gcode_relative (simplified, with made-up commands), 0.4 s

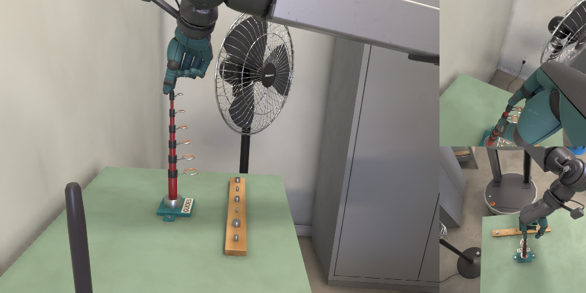R 839 243 285, 35 5 -94, 15 -99 0, 10, tips 15 28 122, 15 68 123, 7 37 86, -9 31 79, -18 33 70. Camera 561 912 404, 24 -92 -32, -96 -26 3

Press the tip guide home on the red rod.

G91 G1 X0.1 Y0.5 Z-14.1
